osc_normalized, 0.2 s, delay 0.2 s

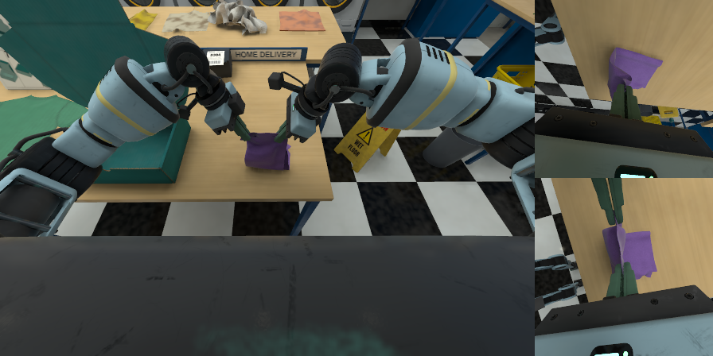R 512 -33 124, 14 43 -89, 99 -6 13, 2. L 522 59 121, 0 -42 -91, 100 -9 5, 2. Base. Head 0 60. Camera 176 0 486, 50 0 -87, 0 -100 0

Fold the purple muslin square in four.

[0.000, 0.000, 0.000, 0.000, 0.000, 0.000, 1.00, 0.000, 0.000, 0.000, 0.000, 0.000, 0.000, 1.00, 0.000, 0.000, 0.000, 0.000, 0.000]
